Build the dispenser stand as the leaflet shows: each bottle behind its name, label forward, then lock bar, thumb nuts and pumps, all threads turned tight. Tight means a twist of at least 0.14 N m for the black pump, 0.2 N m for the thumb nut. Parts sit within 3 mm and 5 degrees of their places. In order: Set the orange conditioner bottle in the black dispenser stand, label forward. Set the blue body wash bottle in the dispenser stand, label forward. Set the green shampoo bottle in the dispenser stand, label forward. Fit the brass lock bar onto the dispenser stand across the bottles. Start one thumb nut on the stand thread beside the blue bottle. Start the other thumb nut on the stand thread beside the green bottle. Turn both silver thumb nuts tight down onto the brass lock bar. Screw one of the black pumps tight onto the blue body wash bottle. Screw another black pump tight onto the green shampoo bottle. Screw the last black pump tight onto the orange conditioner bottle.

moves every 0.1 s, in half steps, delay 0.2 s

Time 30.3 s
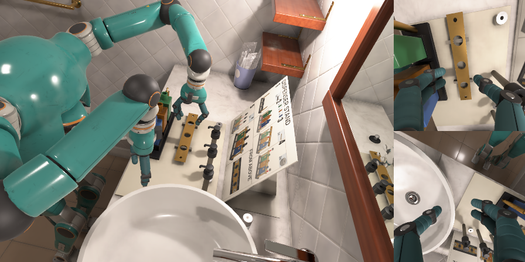C543 R486643367499600501467499594052t500459646i512528647m488528647e439606310 L516669446496600502594504467051t500535645i512466647m488466646e489599514

R580514547502472499500i500499500m500499500e558494560 L500538500499486498500
R579514548500474500500t500507498i500492498m500492498e554498562 L500518500
R579520548500474500500t500503500i500499500m500499500 L498508501500498500500
R582516549501472497500t500506499i500495499m500495499 L500498500
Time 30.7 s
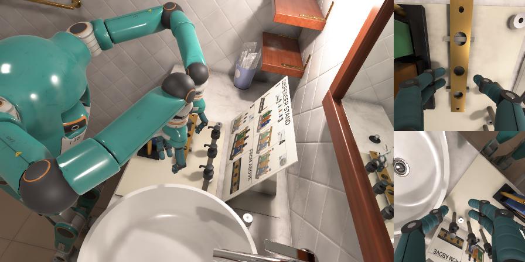C543 R504646378498600502448498586036t500472646i512525647m488525647e453606322 L516679446497600501598503482051t500535645i512466647m488466646e491603513

R579516548501472497500t500514496i500491498m500491498
R578522546500474500500t500501500i500499500m500499500
R575528546500474500500i500504501m500504501
R563534539502476499500t500493503i500507502m500507502
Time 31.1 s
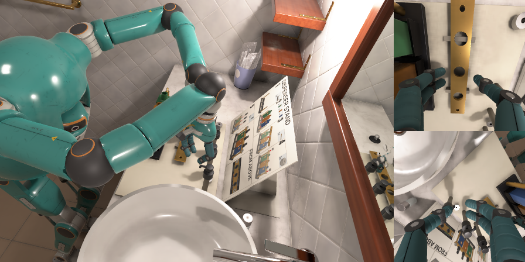C543 R521650388498600501432498573018t500482643i512517645m488517645e465608338 L516679446498600501598502482051t500535645i512466647m488466646e491604513

R550540531502478499500
R530546516501482497500
R512550507501484497500
R503546501500488500500
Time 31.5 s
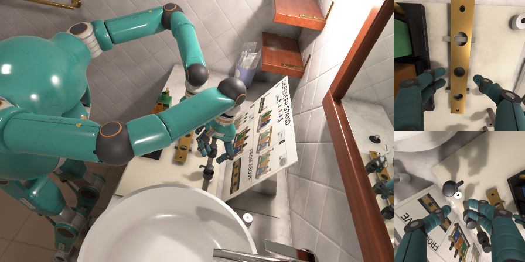C543 R534658396498600501420497560030t500475646i512523647m488523647e473612355 L516679446498600501598502482051t500535645i512466647m488466646e491604513

R500536500500492500500
R501520502
R500506500
R500500500500500500500
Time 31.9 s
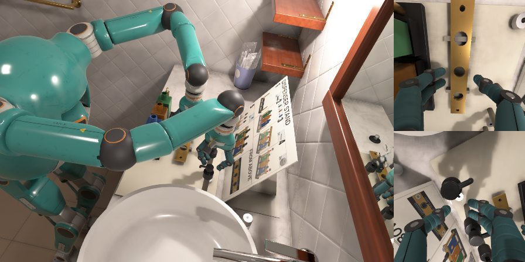C543 R535667397498600501415498553031t500475646i512523647m488523647e474617356 L516679446498600501598502482051t500535645i512466647m488466646e491604513

hold
L500504500
L500518500
L498534501t500496500i500505500m500504500
L499536503500498500500t500488500i500512500m500512500
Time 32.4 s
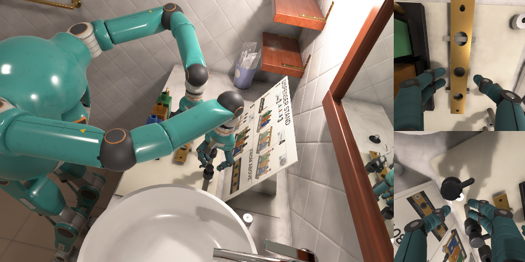C543 R535667397498600501415498553031t500475646i512523647m488523647e474617355 L516680446498600501598502482051t500535645i512466647m488466646e491604513

L500530500t500488500i500512500
L500516500t500488500i500513500m500512500
L500506500t500494498i500505498m500503499
Lt500482493i500514495m500512496
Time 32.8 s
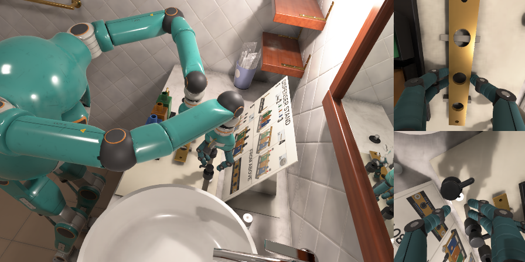C543 R535667397498600501415498553031t500475646i512523647m488523647e474617355 L516687446498600501599502483036t500527646i512474647m488474647e492607513

Lt500470486i500522491m500521492
Lt500467484i500525490m500524491
Lt500467485i500527490m500525491
Lt500468485
hold
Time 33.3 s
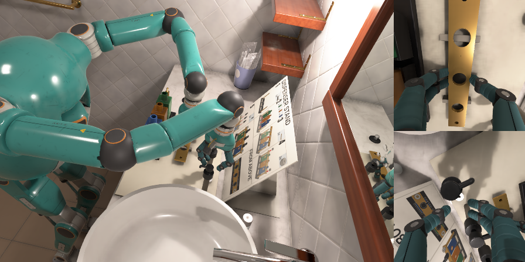C543 R535667397498600501415498553031t500475646i512523647m488523647e474617355 L516687446498600501599502483033t500525645i512475647m488475646e492607513

hold
L500476500
L498448501
L497418499
L493402500
L486394500
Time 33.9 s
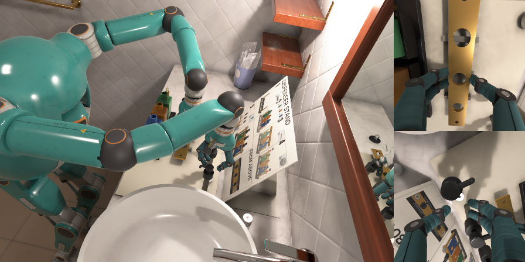C543 R535667397498600501415498553031t500475646i512523647m488523647e474617355 L516682446498600501598503483033t500525645i512475647m488475646e492605513

L478398503
L465412505e476454511
L455428504
L442448508
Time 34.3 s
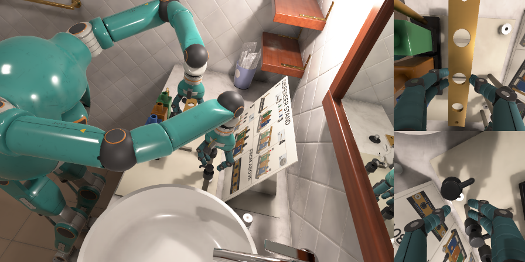C543 R535667397498600501415498553031t500475646i512523647m488523647e474617355 L513661446498600501598502483033t500525645i512475647m488475646e488596516

L435468508
L428482508
L428490508
L444500507
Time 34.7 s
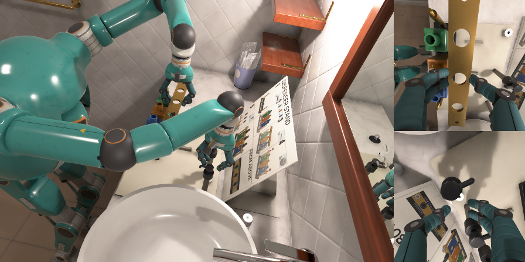C543 R535667397498600501415498553031t500475646i512523647m488523647e474617355 L501649448498600501599502483033t500525645i512475647m488475646e483590520

L465510505
L484520501
L497522499e501502502
L500514500499500503500
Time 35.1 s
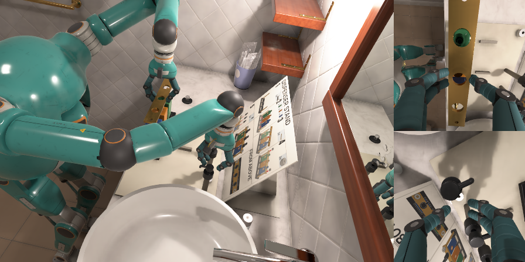C543 R535667397498600501415498553031t500475646i512523647m488523647e474617355 L488649449498600501599502483033t500525645i512475647m488475646e481588523

hold
hold
L500498500
hold
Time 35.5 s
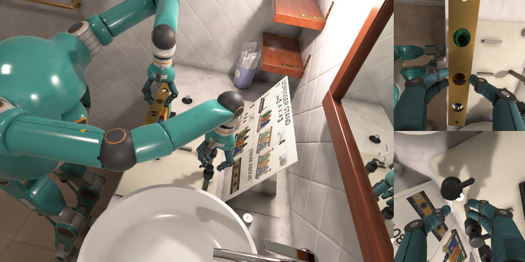C543 R535667397498600501415498553031t500475646i512523647m488523647e474617355 L488653449497600501598503483033t500525645i512475647m488475646e481589523

L502502499
L502504499499500498500
L502506499
L500508500
L500508500
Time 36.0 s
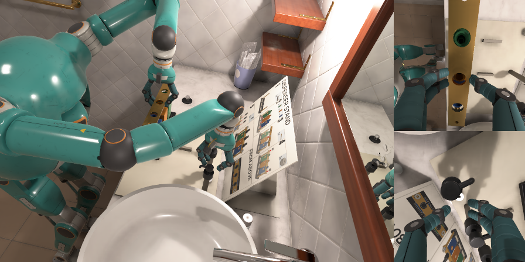C543 R535667397498600501415498553031t500475646i512523647m488523647e474617355 L488654449498600500598502483033t500525645i512475647m488475646e481589523

L499506498
L499506498
L500508500
L498508501
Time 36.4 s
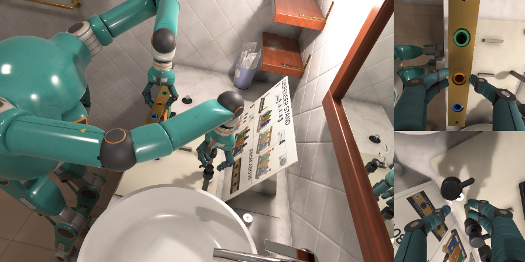C543 R535667397498600501415498553031t500475646i512523647m488523647e474617355 L488656449498600500599502483033t500525645i512475647m488475646e482590523

L498506501
L500506500
L500508500
L500508500
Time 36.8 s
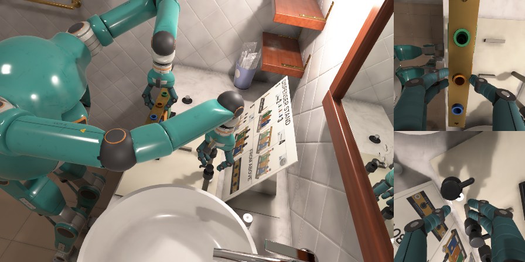C543 R535667397498600501415498553031t500475646i512523647m488523647e474617355 L488658449498600500599502483033t500525645i512475647m488475646e482591523

L500506500t500469486m500526490
hold
hold
R500502500
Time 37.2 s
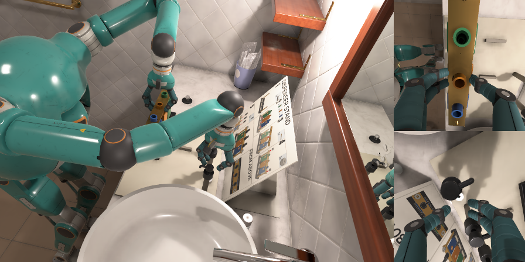C543 R535667397498600501415498553031t500475646i512523647m488523647e474617355 L488659449498600500599502483033t500525645i512475647m488475646e482592523

R500506500
R500508500
R498510501
R498512501
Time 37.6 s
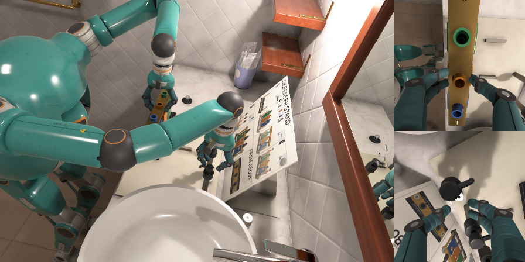C543 R535668397498600501415498553031t500475646i512523647m488523647e474617355 L488659449498600500599502483033t500525645i512475647m488475646e482592523

R500512500
R500510500
R498510501
R498510501
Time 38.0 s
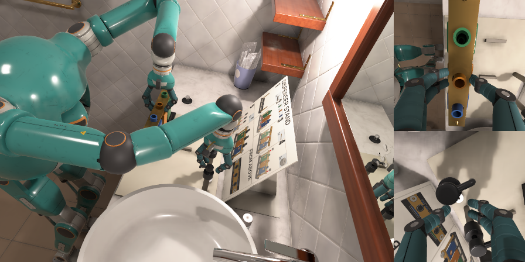C543 R535670397498600501415498553031t500475646i512523647m488523647e474619355 L488659449498600500599502483033t500525645i512475647m488475646e483592523

R500512500
R500512500
R500512500
R500512500
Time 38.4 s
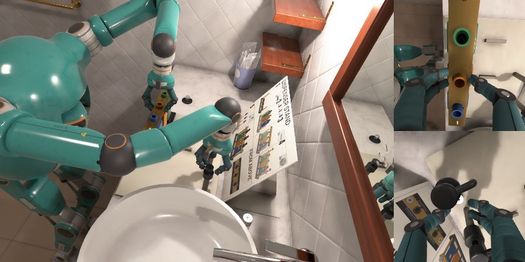C543 R535672397498600501415498553031t500475646i512523647m488523647e474620354 L488659449498600500599502483033t500525645i512475647m488475646e483592523

R501512502
R501510502
R502510499
R502510499
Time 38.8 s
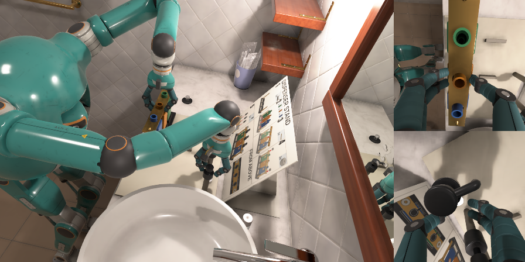C543 R535675397498600501415498553031t500475646i512523647m488523647e474621354 L488659449498600500599502483033t500525645i512475647m488475646e483592523

R500512500
R500512500
R500512500
R500512500
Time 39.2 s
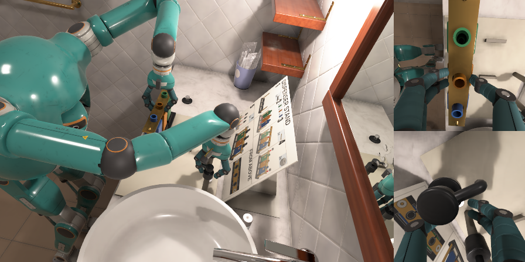C543 R535677397498600501415498553031t500475646i512523647m488523647e474622354 L488659449498600500599502483033t500525645i512475647m488475646e483592523

R500512500
R500512500
R500512500
R500510500
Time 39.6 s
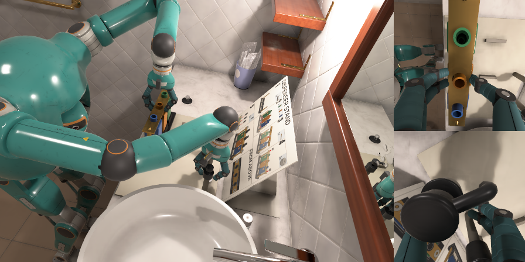C543 R535680397498600501415497553031t500475646i512523647m488523647e474624354 L488659449498600500599502483033t500525645i512475647m488475646e483592523

R500510500
R500512500
R502512499
R502512499
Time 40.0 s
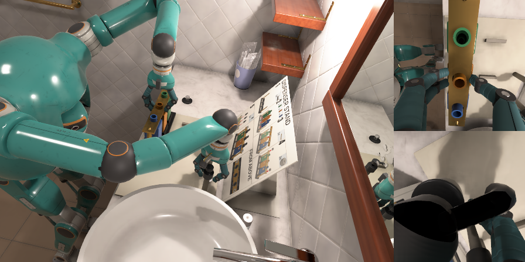C543 R535682397498600501415498553031t500475646i512523647m488523647e474625354 L488659449498600500599502483033t500525645i512475647m488475646e483592523

R500512500
R500512500
R500510500
R500506500
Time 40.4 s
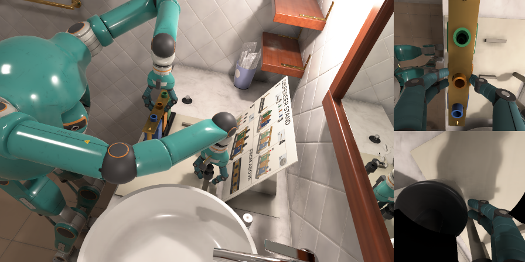C543 R535685397498600501415498553031t500475646i512523647m488523647e474626354 L488659449498600500599502483033t500525645i512475647m488475646e483592523

R500502500
Rt500503500i500497500m500497500
Rt500506500i500495500m500495500
Ri500495500m500495500
Rt500506500i500495500m500495500
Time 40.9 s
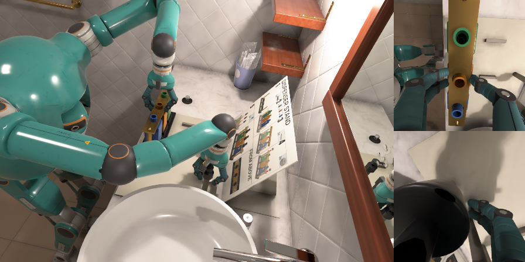C543 R535686397498600501415498553030t500476646i512523647m488523647e474627354 L488659449498600500599502483033t500525645i512475647m488475646e483592523

Rt500506500i500495500m500495500
Rt500501500i500495500m500499500
Rt500502499i500499499m500498499
Rt500506498i500497499m500496499
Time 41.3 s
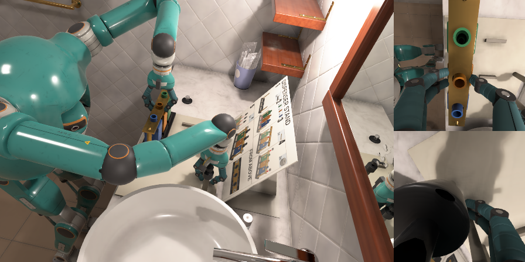C543 R535686397498600501415498553019t500481646i512517647m488518647e474627354 L488659449498600500599502483033t500525645i512475647m488475646e483592523

Rt500510497i500496498m500493498
Rt500511496i500493498m500492497
hold
Rm500492497
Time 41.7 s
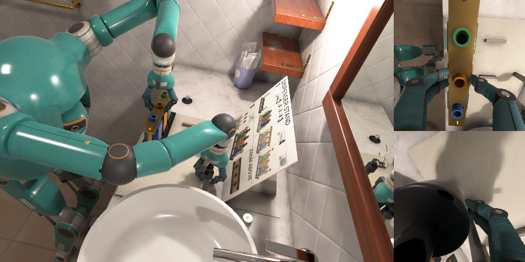C543 R535686397498600501415498553018t500483646i512517647m488518647e474627354 L488659449498600500599502483033t500525645i512475647m488475646e483592523

hold
Ri500493497
hold
L500498500
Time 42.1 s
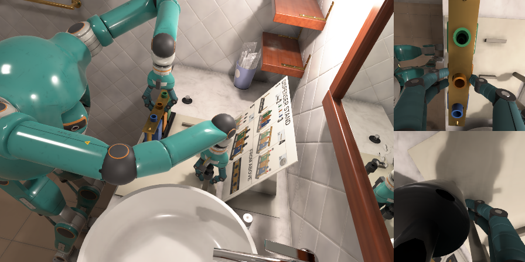C543 R535686397498600501415498553017t500483646i512516647m488518647e474627354 L488659449498600500599502483033t500525645i512475647m488475646e483592523

hold
hold
hold
R500496500500496500500 Lt500470487i500526490m500525490
R500478500500484500500 L500502500t500485495i500513496m500513496
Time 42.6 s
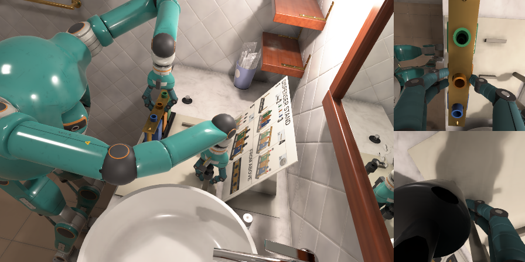C543 R535686397498600501415497553017t500483646i512516646m488518647e474627354 L488659449498600500599502483033t500525645i512475647m488475646e482592523

R500456500500466500500 L500504500t500501500i500500501m500500501
R498440501500438500500 Lt500502500i500498500m500498500
R497432502501414502500 L500500500t500502500i500497500m500497500
R493428505501404502500 L500480500t500502500i500496500m500496500
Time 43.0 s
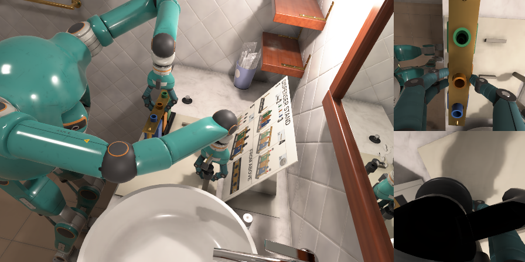C543 R535681397498600501409498541017t500483646i512516646m488518647e474624354 L488659449498600500599502483035t500527645i512475647m488475647e482592523

R488430508500402500500 L500456500t500499500i500501500m500501500
R484430508500400500500 L504446502t500492499i500507499m500507499
R478432510501398502500 L511454505500498500500t500484496i500514497m500514497
R473436514501400502500 L528474510t500497499i500503499m500503499
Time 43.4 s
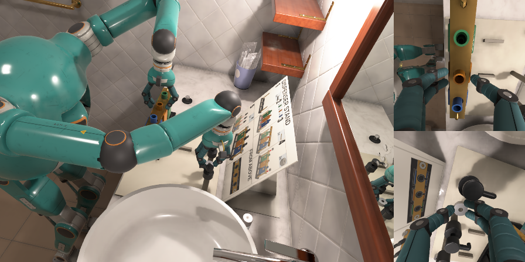C543 R533666398498600499403498475017t500483646i512516646m488518647e474617355 L488655449498600500598502483040t500529645i512472647m488471647e482590523

R469440514500400500500 L548494513500498500500t500504501i500497501m500497501
R462444516500400500500e487458487 L567516520502496499500
R456450520500402500500e487456487 L582534524502496499500
R451456524501402502500e483456485 L588544527499496498500e511524502
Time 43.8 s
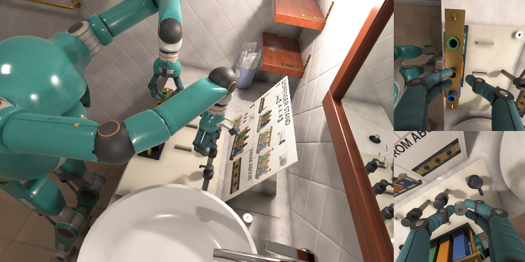C543 R527652401499600498448497415017t500483646i512516646m488518647e472610354 L494649451498600500599502484026t500522644i512479646m488478646e481589524

R445464526501400502500e487466487 L588548527499494498500
R443466527500400500500e483464485 L587546525
R439480527499400503500e487476487 L588552527501496497500
R439478527501402502500 L590546526501496497500
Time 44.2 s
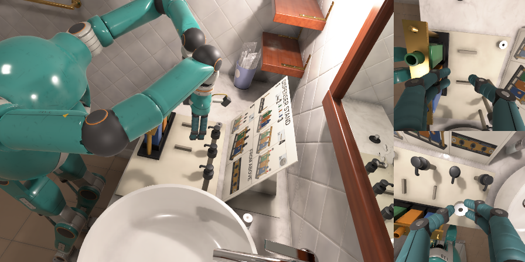C543 R516642406501600497520497402017t500483646i512516646m488518647e469600351 L513657457498600500599502488033t500526645i512475647m488475647e483595525

R437484528501402502500 L587550525501494497500
R437484528501400502500e491484494 L587550525
R437484528501400502500e491480497 L583546526501496497500
R437486528500402500500e495492496 L568542521501496497500
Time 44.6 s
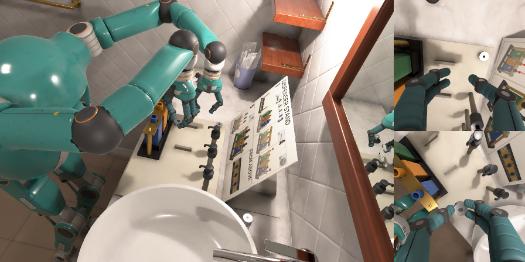C543 R503637412503600498582497442017t500483646i512516646m488518647e467597349 L532668462498600500600502491033t500526645i512475647m488475647e488602521

R439492527500404500500e502502503 L551536514
R448506523499416503500e506512501 L526534506501498497500
R459516518501428502500 L511526502
R475528512501438502500 L503514501
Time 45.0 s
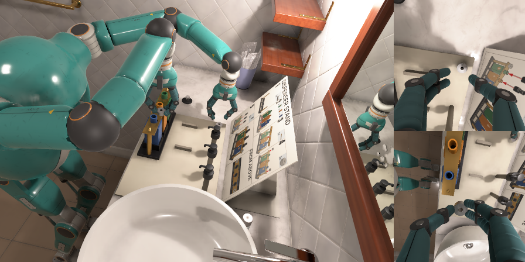C543 R489635418503600500599497513017t500483646i512516646m488518647e465595348 L547678467499600500600501493033t500526645i512475647m488475647e492609515

R487540506500438500500
R497550502500430500500
R500552500501426502500
R500544500500442500500
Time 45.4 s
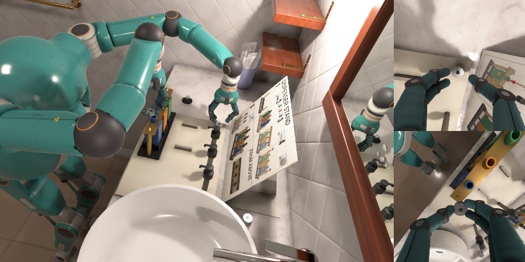C543 R483641421502600502580497560017t500483646i512516646m488518647e468600348 L548681467500600500600500494033t500526645i512475647m488475647e492611515

R500530500500462500500e503518498
R500514500500480500500
R500504500
hold
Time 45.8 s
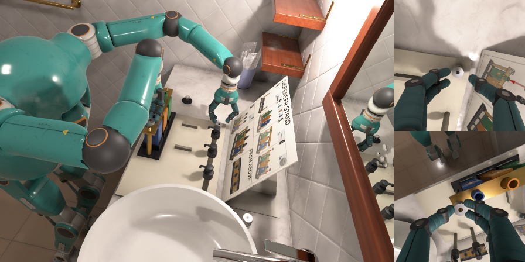C543 R483650421501600503547497588017t500483646i512516646m488518647e470608347 L549681467500600500600500494033t500526645i512475647m488475647e492611515

hold
L496516501
L494530502498500501500t500497500i500504500m500504500
L497534502t500490500i500505500m500510500
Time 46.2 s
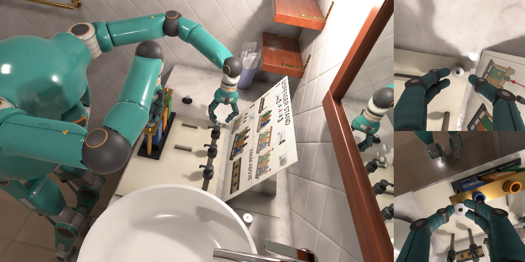C543 R483651421501600503545497589017t500483646i512516646m488518647e470608347 L548681467500600500600500494033t500526645i512475647m488475647e492611515

L498528501i500505500m500505500
L499516498t500496500i500505500m500505500
Lt500502500i500505500m500501500
L500502500t500499500i500501500
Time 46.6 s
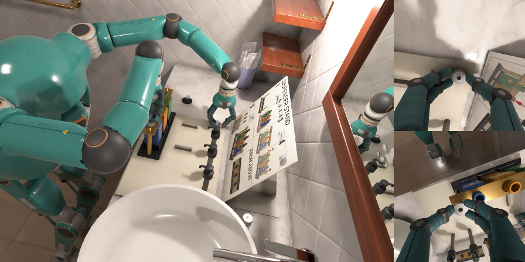C543 R483651421501600503545497589017t500483646i512516646m488518647e470608347 L548688467500600499600500494021t500519645i512479647m488481647e493614516

Lt500487496i500508497m500510497
Lt500474489i500516493m500518493
Lt500468482i500523489m500525488
Lt500471483m500526488
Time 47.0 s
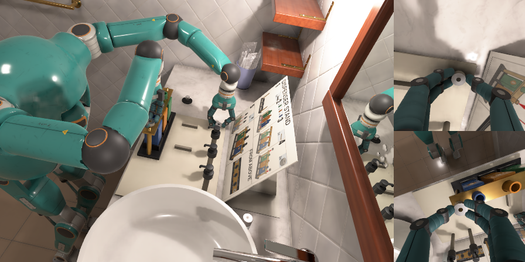C543 R483651421501600503545497589017t500483646i512516646m488518647e470608347 L548688467500600500600500494019t500518645i512483646m488482647e493614516

Lt500471483i500523489m500527487
Lt500472484i500524489
Lm500528487
L500496500500498500500
